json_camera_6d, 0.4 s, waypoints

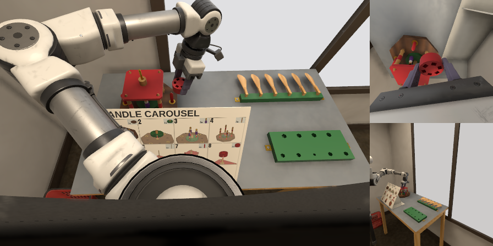R -16 -130 604, -29 57 77, 38 80 -46, 53. Base. Head -2 60. Camera 658, 0 -50 -87
{"arm": {"position": [-0.016, -0.130, 0.604], "rotation": [0.881, -0.156, 0.447, 0.377, 0.804, -0.461], "gripper": 0.053}, "base": [0.000, 0.000, 0.000], "head": [-0.033, 1.047]}

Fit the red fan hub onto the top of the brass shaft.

{"arm": {"position": [-0.167, -0.201, 0.571], "rotation": [0.832, -0.235, 0.503, 0.478, 0.764, -0.433], "gripper": 0.043}, "base": [0.000, 0.000, 0.000], "head": [-0.033, 1.047]}
